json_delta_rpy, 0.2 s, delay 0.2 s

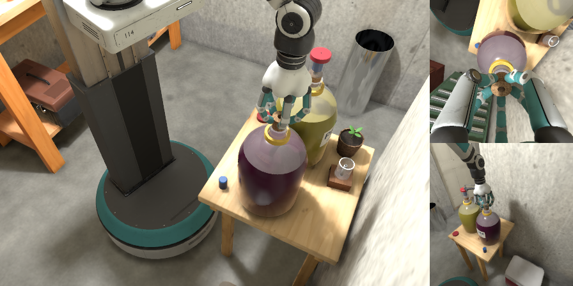R 562 77 347, 6 -8 -99, 98 -19 8, 32, tips 0 -24 146, 23 -8 147, 14 19 146, -15 20 147, -23 -7 146. Base. Camera 863 -427 964, -45 43 -78, 70 71 -1

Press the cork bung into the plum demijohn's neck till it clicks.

{"arm": {"position": {"x": 0.1, "y": 0.0, "z": -6.0}, "grip": 0.11}}
